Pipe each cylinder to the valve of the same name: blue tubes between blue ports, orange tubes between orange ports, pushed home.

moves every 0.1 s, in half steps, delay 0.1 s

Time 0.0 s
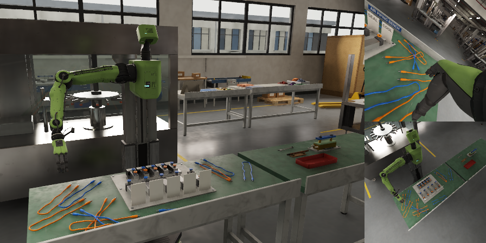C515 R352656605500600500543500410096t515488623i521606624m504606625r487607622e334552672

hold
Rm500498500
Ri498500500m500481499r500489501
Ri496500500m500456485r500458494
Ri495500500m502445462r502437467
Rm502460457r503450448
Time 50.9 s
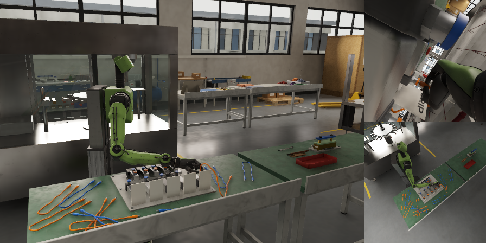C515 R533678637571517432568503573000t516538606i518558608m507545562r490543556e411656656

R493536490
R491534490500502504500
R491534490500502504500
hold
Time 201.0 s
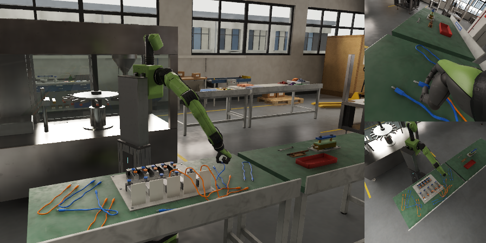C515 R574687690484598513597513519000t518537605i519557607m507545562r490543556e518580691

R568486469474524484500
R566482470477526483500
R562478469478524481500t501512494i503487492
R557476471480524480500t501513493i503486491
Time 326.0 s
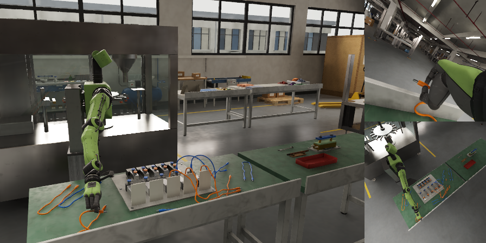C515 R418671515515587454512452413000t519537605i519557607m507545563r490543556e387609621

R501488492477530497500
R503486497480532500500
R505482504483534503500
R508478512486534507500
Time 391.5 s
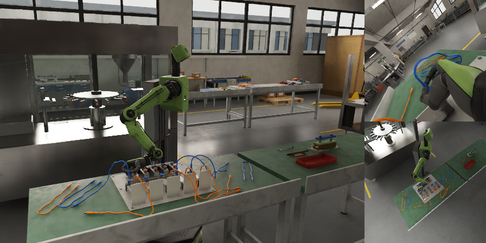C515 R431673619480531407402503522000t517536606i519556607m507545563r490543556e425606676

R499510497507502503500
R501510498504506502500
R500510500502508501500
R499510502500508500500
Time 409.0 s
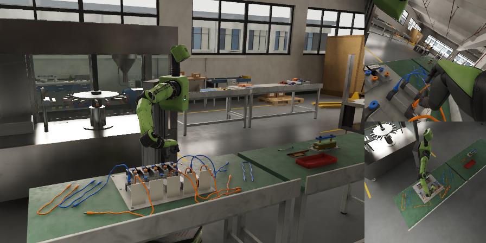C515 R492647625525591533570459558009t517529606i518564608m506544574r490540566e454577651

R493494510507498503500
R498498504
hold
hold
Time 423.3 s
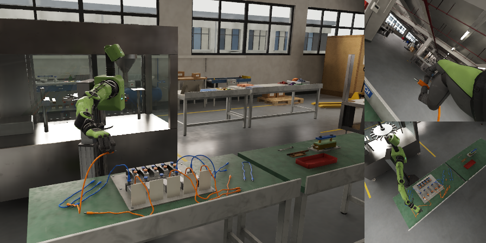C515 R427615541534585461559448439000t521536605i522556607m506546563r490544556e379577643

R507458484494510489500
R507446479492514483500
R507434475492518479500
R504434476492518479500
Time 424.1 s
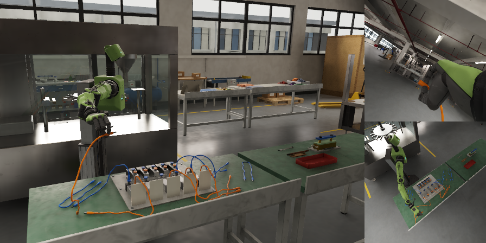C515 R429591532545571445530431434000t521536605i519556607m506546563r490544556e381572643

R497468492496508489500t501515491i503486491m500500499r500500499
R498476495497506492500t500511494i502490494
R497482497498504495500t500510495
R498488499
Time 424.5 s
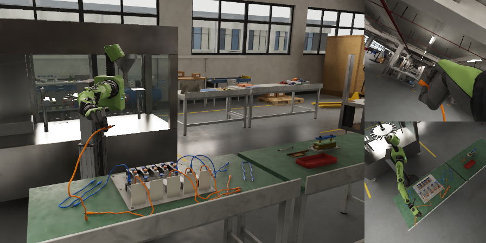C515 R429586530546567442523428434000t521536605i519556607m506546562r490544555e381571643

R498492499499502497500
R500496500
hold
hold
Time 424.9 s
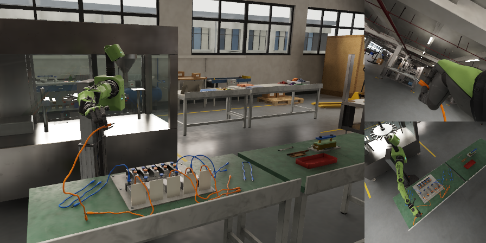C515 R429584530547566441521427435000t521536605i519556607m506546562r490543555e381570643

hold
hold
R505512509501494507500
R511528516501486513500
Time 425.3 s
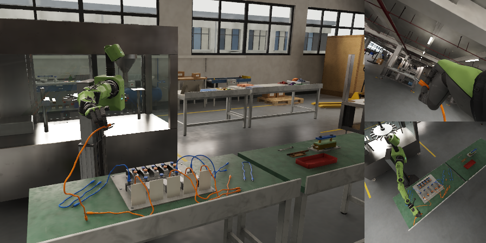C515 R429585530547566442522427435000t521536605i519556607m506546562r490543555e381570643

R515540524501480518500
R517550530502474521500e497510501
R518552534501470522500t499512494i503488493m500500501r500500501
R514552537498470523500t499510495i502490494e500518500
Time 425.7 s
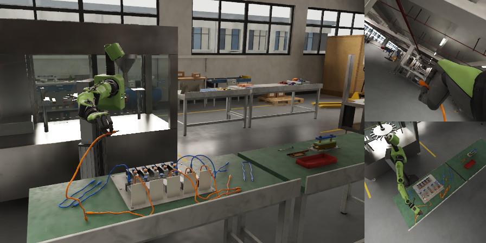C515 R432595536546574450542433439000t521536605i519556607m506546562r490543555e380572643

R516542538499470522500t499512494i503488493
R512544542500470520500t500512493
R508546545498468519500t499510494i502489493
R508536545499466517500t500512493i503488492
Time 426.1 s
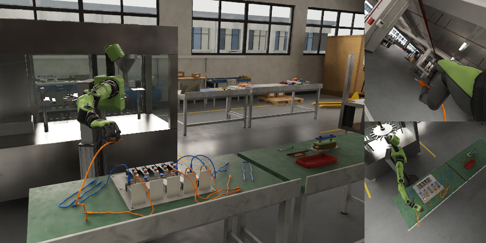C515 R435607546544581461568442455000t519536605i520556607m506545563r490544556e379575643

R508534545500466515500
R507530547498466514500t501513492i499487491e498506499
R510524551497466512500t501510495i502489494e496498500
R509518552496464509500t501512494i503488493
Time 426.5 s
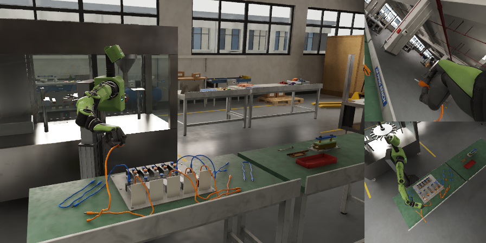C515 R437613554543585469581449473000t519536605i519556607m506546563r490544556e379577643

R511520553494464508500t501510495i503489493
R516514549491464505500t501512494i503488492
R520510548489466504500t501510494i503489493
R523508547488466501500
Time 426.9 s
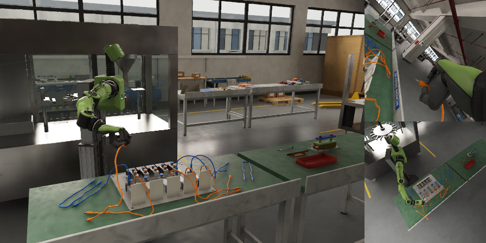C515 R441617567547585477588453502000t519536605i519556607m506546563r490544556e379577643

R527502547485466500500
R531500544484468497500
R536498542480470496500
R539500541478472495500
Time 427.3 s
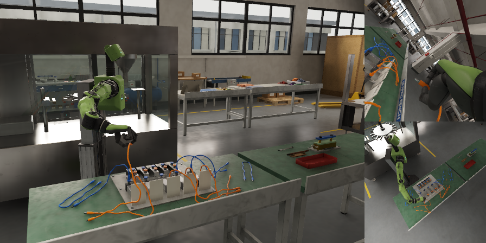C515 R448617577553582478583453529000t519536605i519556607m506546563r490544556e379577643

R539498539476472494500
R540496538477474492500
R537496534477478492500
R531498529480482491500
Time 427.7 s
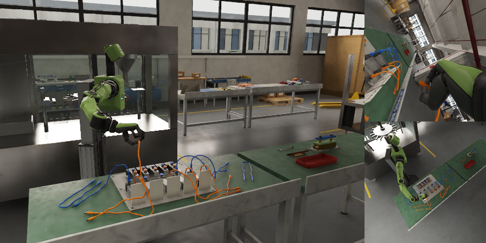C515 R456617584561576476574456550000t519536605i519556607m506546563r490544556e379577643

R523498523485486493500
R517498516491490496500
R509498509495494498500
hold
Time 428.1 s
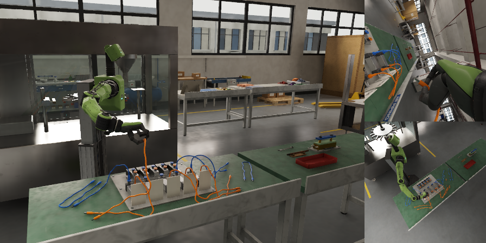C515 R461616588566571474567459561000t519536605i519556607m506546563r490544556e379577643

hold
hold
hold
Rt499510495
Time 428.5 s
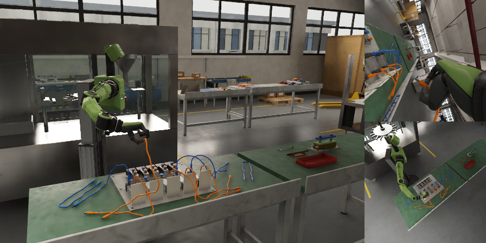C515 R461616588566570474567459562000t519536605i519556607m506546563r490544556e379577643

hold
R500502500
R500512500
R500524500e500522500
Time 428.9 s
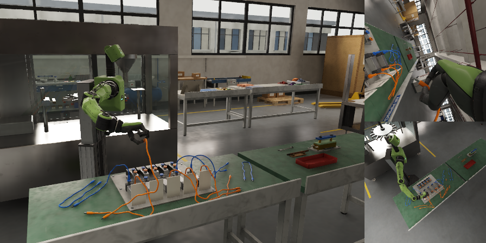C515 R461617588566570475567459562000t519536605i519556607m506546563r490544556e379577643

R500536500e500534500
R500548500e500546500
R502554501e498550499
R502554501e497550501
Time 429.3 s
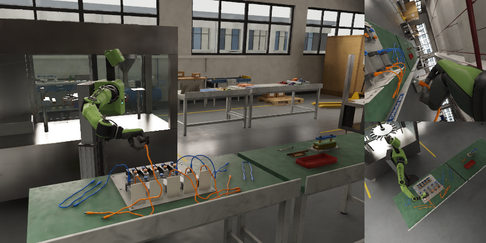C515 R461626588566570474567459562000t518536605i519556607m506546563r490544556e379585643

R500550500e498548499
R500544500e500544500
R500542500e500544500
R501544498e500544500
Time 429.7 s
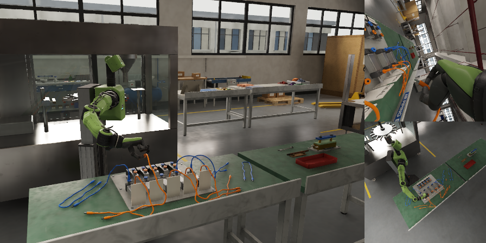C515 R461639588566570474567459562000t518536605i519556607m506546563r490544556e379598643

R501544498e500544500
R502542501e500542500
R502542501e500542500
R500542500e500544500
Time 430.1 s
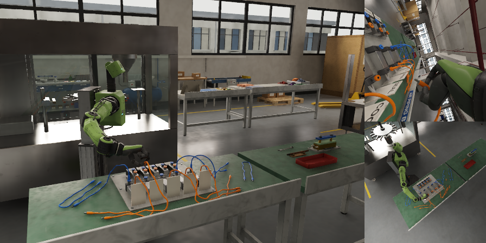C515 R461648588566570474567459562000t518536605i519556607m506546563r490544556e379608643

R501536498e500540500
R501524498500500500500e502532501
R500512500
hold
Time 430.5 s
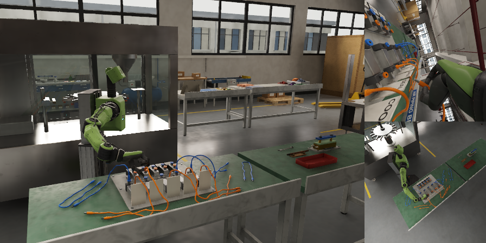C515 R461654588566570475567459562000t518536605i519556607m506546563r490544556e379614643

hold
hold
hold
hold
hold
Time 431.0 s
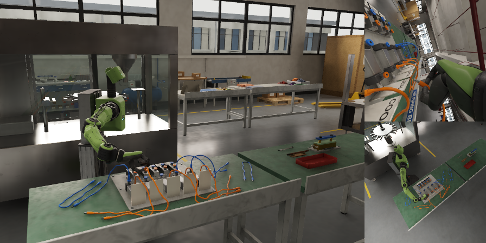C515 R461654588566570474567459562000t518536605i519556607m506546563r490544556e379615643

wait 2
R506502507492494499500
R510504513485488495500
R513506519478484495500
R516506523473480492500
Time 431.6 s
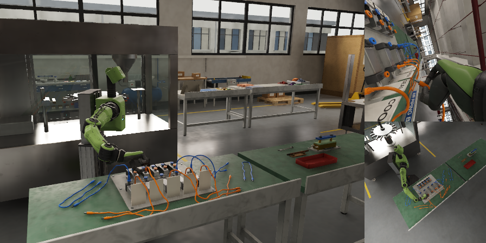C515 R462655589568568473564462567000t518536605i519556607m506546563r490544556e379615643

R517508525469478491500
R516508527470478489500
R516510527472480490500
R515510526471480487500
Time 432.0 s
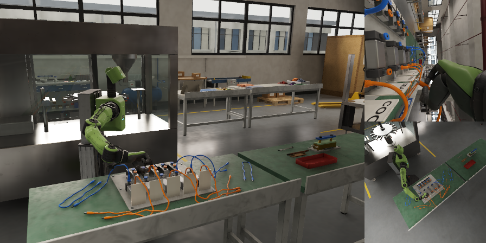C515 R467656595578555471548476584000t518536605i519556607m506546563r490544556e378616643

R512514527472480485500
R510518526472482485500
R506524525471482482500
R502530525471484481500
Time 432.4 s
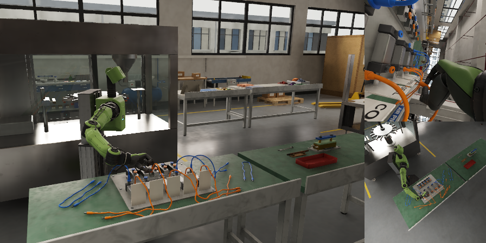C515 R470659601587540472534492594000t518536605i519556607m506546563r490544556e377620643

R499534522473488477500
R498536519473490477500
R496536514474494480500
R496532509478496481500
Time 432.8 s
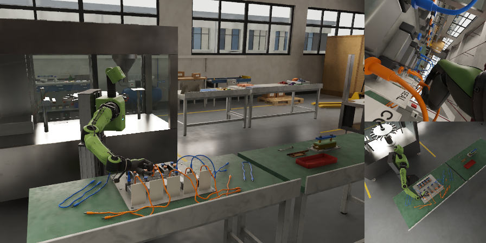C515 R470665605594521474526505597000t518536605i519556607m506546563r490544556e375627644

R497524507482498486500
R498516504487500490500
R499508502
hold
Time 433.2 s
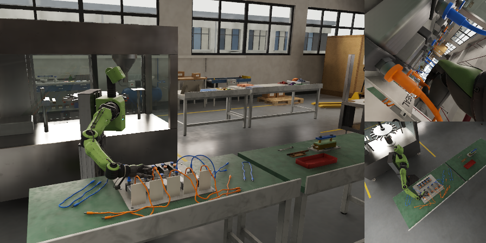C515 R469671606596506473525516595000t518536605i519556607m506546563r490544556e374634646

hold
hold
hold
hold
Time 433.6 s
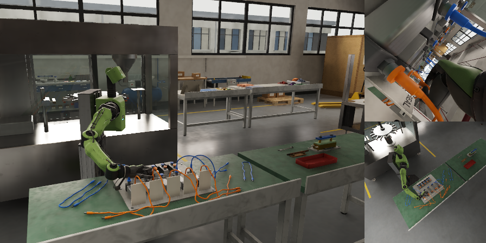C515 R469671606596506473525516595000t518536605i519556607m506546563r490544556e374633646

R500498500
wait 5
R500502500502502501500
R500506500510504502500
R499508502514504504500
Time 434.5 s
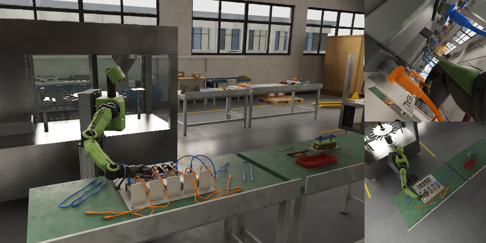C515 R469671606596508472527513595000t518536605i519556607m506546563r490544556e374634646

R499510502514504504500
R499512502510504502500
R500512500504504502500
R500510500
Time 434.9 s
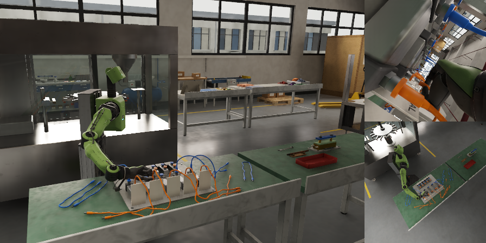C515 R469674606595512470529507595000t518536605i519556607m506546563r490544556e373635646

R499510502500502500500i503488492
R500512500500504500500
R502512501
R500512500500504500500t500511495i503487491
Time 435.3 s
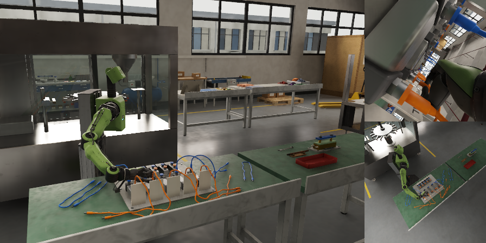C515 R469676606594512468531507595000t518536605i519556607m506546563r490544556e373637647

R498514499t501514493i504485489
R499514497500502500500t502518489i505481485
Rt503521487i505479482
Rt504523485i506477480
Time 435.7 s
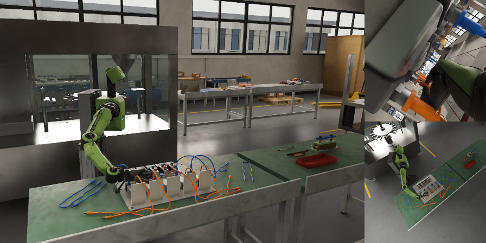C515 R469677606593512466533507594000t517536605i519556607m506546563r490544556e373638647

Rt504524484i506476479
hold
hold
R499508497500502500500
R499512497
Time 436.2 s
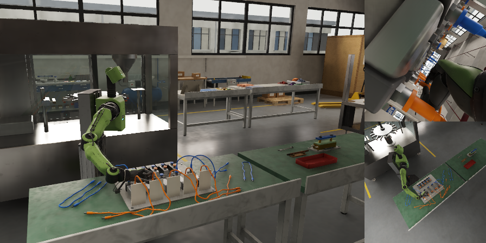C515 R469677606593512466533507594000t517537605i519556607m506546563r490544556e373638647

R497516497500504500500
R496520494
R496522494499504502500
R497522492
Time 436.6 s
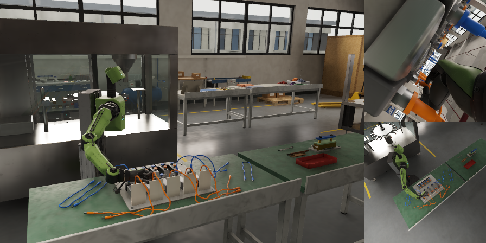C515 R469678606593512465535507594000t517537604i519557607m506546563r490544556e373639648

Rt505524483i506476481
hold
hold
hold
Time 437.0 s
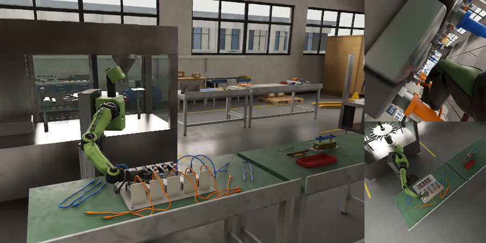C515 R469678606593512464535508593000t516538604i519557607m506546563r490544556e373639648

R495520491500502500500
R494524489500504500500
R495528487500506500500
R494530484500508500500
